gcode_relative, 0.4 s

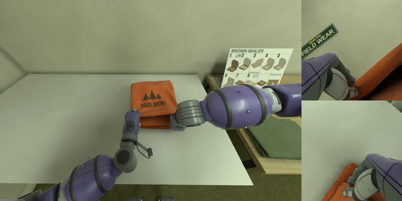R 438 -134 899, 87 -1 -50, -50 1 -87, 0, tips 20 34 125, 21 52 126, 3 47 125, -13 48 121. L 445 68 899, 77 0 -64, -64 0 -77, 1, tips 15 -35 124, 21 -51 126, 5 -51 128, -13 -49 123. Base. Head 0 49. Camera 154 0 1338, 66 0 -75, 0 -100 0

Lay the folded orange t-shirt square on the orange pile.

T1 G91 G1 X-14.6 Y-0.1 Z-3.5 A0.5 B-0.1 C-1.9 S0.0
T2 G91 G1 X-7.5 Y-0.2 Z-3.3 A0.0 B-0.3 C-1.9 S0.0
